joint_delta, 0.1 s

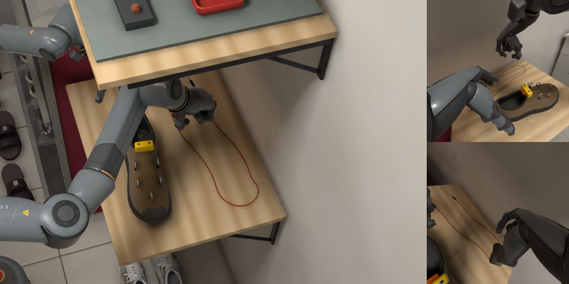R joints 66 31 -56 75 48 -67 39, 725 -34 204, -2 -2 -100, 96 28 -3, 13, tips 18 26 107, 26 66 108, 6 44 74, -13 41 66. L joints 30 40 -28 116 44 -74 49, 589 90 212, -6 -36 -93, -99 15 1, 96, tips 17 13 122, 29 -106 123, 6 -107 125, -18 -107 121. Torso joints 685. Camera 324 -1005 1558, 25 53 -81, 93 -36 5

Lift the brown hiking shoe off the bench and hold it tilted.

R505463474414498560480504t500497501i500503501m500500500r500500501 L494461466455466556496500 T501
